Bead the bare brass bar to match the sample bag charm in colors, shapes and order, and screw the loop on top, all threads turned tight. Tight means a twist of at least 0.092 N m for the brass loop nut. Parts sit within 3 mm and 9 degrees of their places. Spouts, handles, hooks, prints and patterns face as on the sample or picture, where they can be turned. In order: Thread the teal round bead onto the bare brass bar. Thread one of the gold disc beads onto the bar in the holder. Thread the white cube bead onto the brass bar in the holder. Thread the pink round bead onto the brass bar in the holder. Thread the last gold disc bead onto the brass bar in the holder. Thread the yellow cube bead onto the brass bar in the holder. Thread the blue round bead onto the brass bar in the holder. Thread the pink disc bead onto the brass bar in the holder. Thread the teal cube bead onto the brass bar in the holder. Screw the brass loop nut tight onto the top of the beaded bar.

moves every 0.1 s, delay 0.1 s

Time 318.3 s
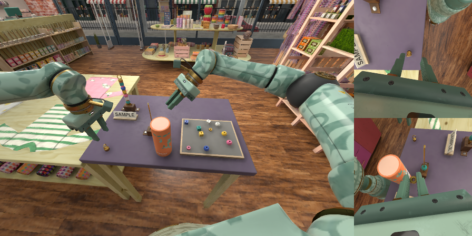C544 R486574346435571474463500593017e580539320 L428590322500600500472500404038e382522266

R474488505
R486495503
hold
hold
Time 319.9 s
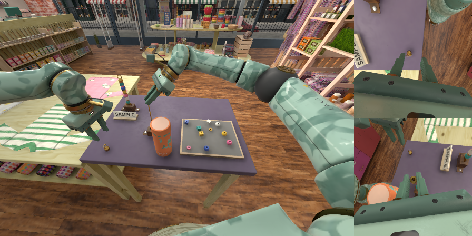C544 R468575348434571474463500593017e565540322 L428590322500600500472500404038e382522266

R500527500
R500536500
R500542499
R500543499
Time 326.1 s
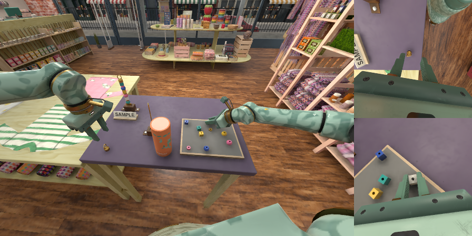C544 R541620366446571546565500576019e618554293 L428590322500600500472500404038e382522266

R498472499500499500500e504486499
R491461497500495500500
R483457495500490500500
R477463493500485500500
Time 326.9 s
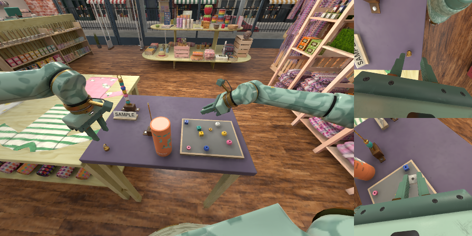C544 R528597362436571528540500592019e615546298 L428590322500600500472500404038e382522266

R471482491500480501500
R472482491500480500500
R471482492501481500500
R471482492501481500500
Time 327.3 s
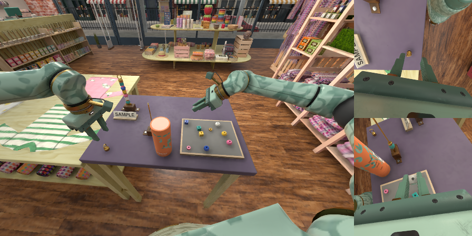C544 R516589358430571508512500599019e607545306 L428590322500600500472500404038e382522266

R471483491500481500500
R472482491500480500500
R471483491500481500500
R467481491500482500500
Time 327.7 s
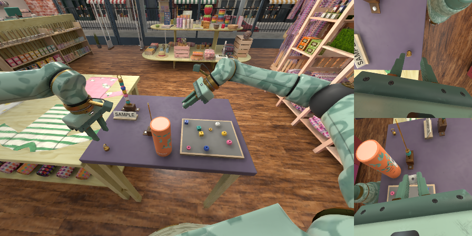C544 R504582355430571488483500599019e594543314 L428590322500600500472500404038e382522266

R462479489500483500500
R457478488500489500500
R456480488e468487510
R462485490501499501500
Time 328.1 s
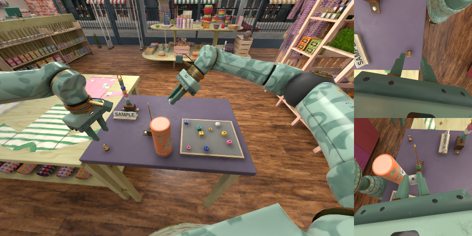C544 R487573350435571474464501593019e579538320 L428590322500600500472500404038e382522266

R472490492
R485495495
R495498498
hold
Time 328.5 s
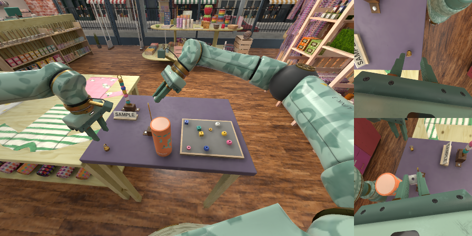C544 R477570348434571475464500593019e574537321 L428590322500600500472500404038e382522266

hold
hold
R488500500
R477500500
R477501499
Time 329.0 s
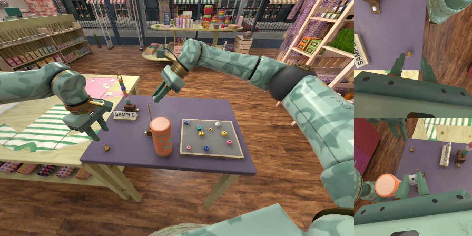C544 R474570348434571474464500593019e569537322 L427590322500600500472500404038e382522266

R484501499
R492502499500500500500
R498504500
R500506500
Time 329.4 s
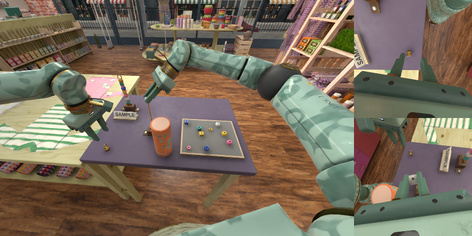C544 R468571348434571474464500593019e565537322 L428590322500600500472500404038e382522266

R500507500
R500510499
R500513499
R500518500
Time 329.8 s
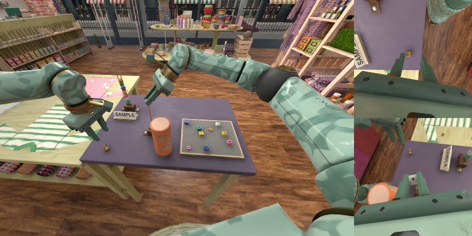C544 R468575348434571474463500593019e565540322 L428590322500600500472500404038e382522266

R500525500
R500533500
R500539500
R500540500500501500500
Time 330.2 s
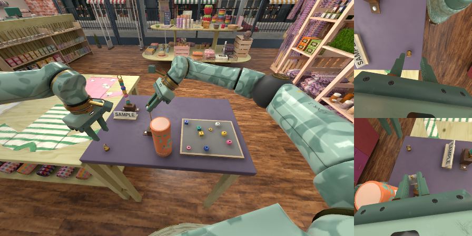C544 R468587348434571474463500593019e565547322 L428590322500600500472500404038e382522266

R501537500
R501528500
R500519499
R500511499
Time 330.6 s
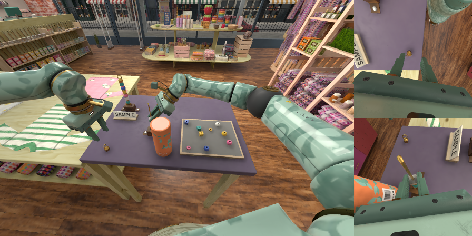C544 R468601348434571474464500593019e564554321 L428590322500600500472500404038e382522266

R500505500500500500513
hold
hold
hold
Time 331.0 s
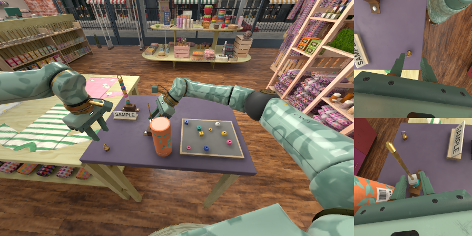C544 R468603348434571474464500593032e563555321 L428590322500600500472500404038e382522266

R510498502
R521498506
R533498507
R542500504
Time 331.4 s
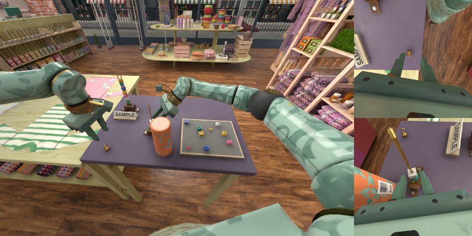C544 R476603350434571475464500593032e569554320 L428590322500600500472500404038e382522266

R548502496
R549503489500500499504
R550504486
R550505485500499500506
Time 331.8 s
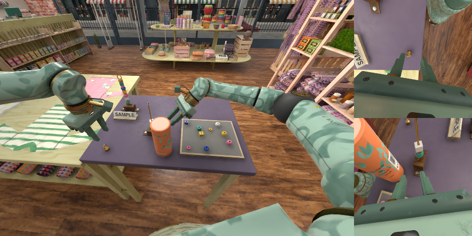C544 R496604347434571475465500593036e588554315 L428590322500600500472500404038e382522266

R550505485
R551505485
R551505484e537492477
R550505484e535492475
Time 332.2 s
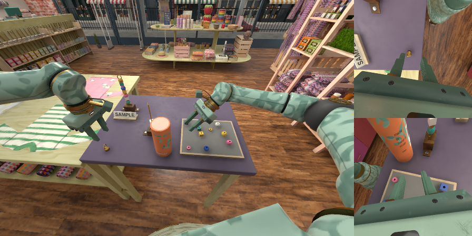C544 R517606341434570475464500593038e605552306 L427590322500600500472500404038e382522266

R550505485500500499500
R550506485
R551506485
R550508486
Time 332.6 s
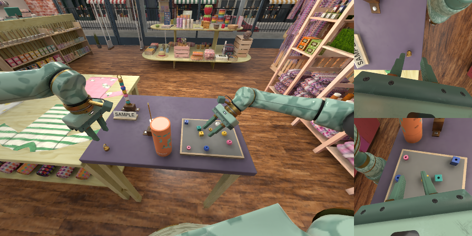C544 R538608335434571475464500593038e618550294 L428590322500600500472500404038e382522266

R548509487
R543510489
R535510491
R526509494
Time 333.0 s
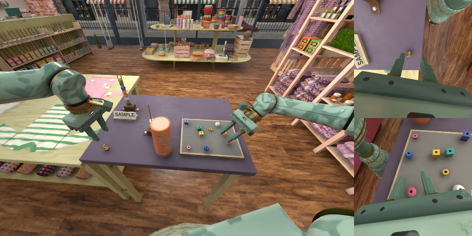C544 R556612330434570475464500593038e625548284 L427590322500600500472500404038e382522266

R514505497
R504502498
hold
hold
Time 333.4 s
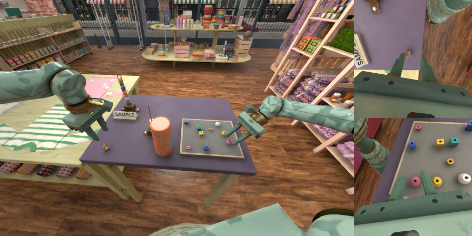C544 R560614329434571474464500593038e626548283 L428590322500600500472500404038e382522266

R500506500
R500512501
R500514501
R500511500
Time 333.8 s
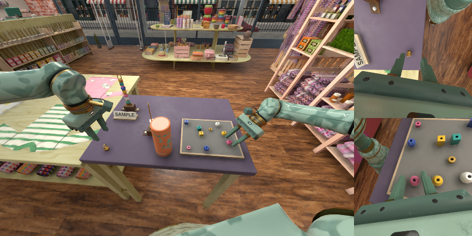C544 R560618330434571474464500593038e625549284 L428590322500600500472500404038e382522266

R500507499
R500503500
R500501500
hold
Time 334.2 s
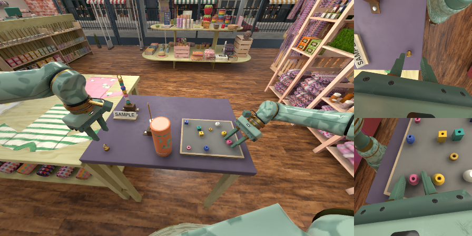C544 R560620330434571474464500593038e625550285 L428590322500600500472500404038e382522266

R499499499500500500483
hold
R500499500
hold
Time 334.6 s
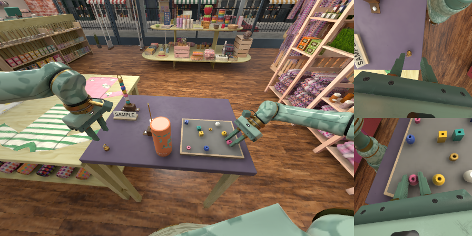C544 R560620330434571474464500593024e625550285 L428590322500600500472500404038e382522266

hold
R500500500500500500496
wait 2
R500487499
R498473499
R491461501
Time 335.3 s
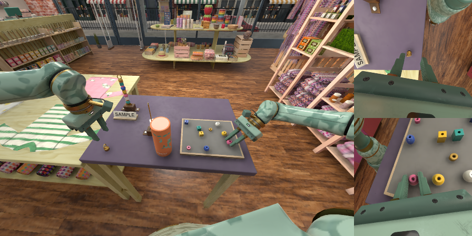C544 R560616330434571474464500593024e626548283 L428590322500600500472500404038e382522266

R481457503
R467462507
R457470509e487496521
R451475510
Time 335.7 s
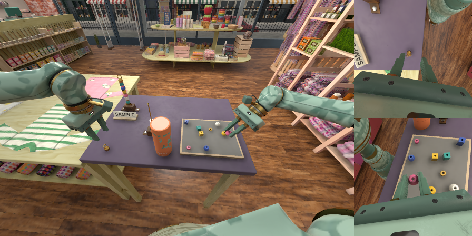C544 R550601332434571474464501593024e623546288 L427590322500600500472500404038e382522266

R451476510
R450477510
R451476510
R450476511500500501500
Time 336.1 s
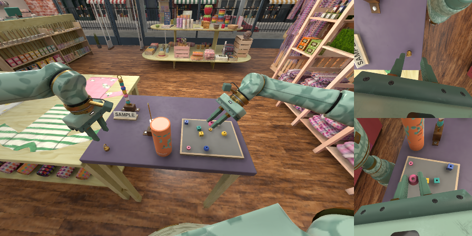C544 R529591336435571474464501593024e613546300 L427590322500600500472500404038e382522266

R450476511
R451477510
R451477510e463490526
R451478510
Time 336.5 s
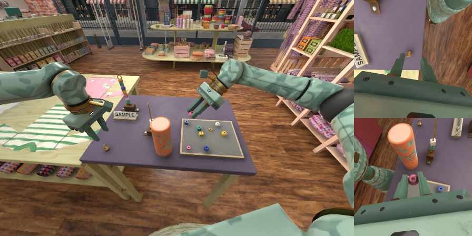C544 R508581341435571474464501593024e599543311 L428590322500600500472500404038e382522266

R450479510
R451481510500500501500
R454483510
R462488508
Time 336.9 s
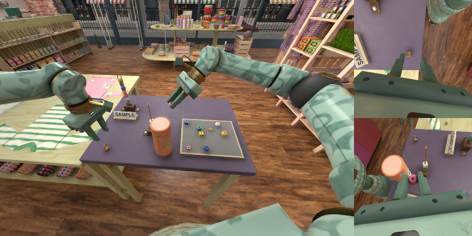C544 R487573346435571474463501593024e581540320 L428590322500600500472500404038e382522266

R472493506
R486497503
hold
hold
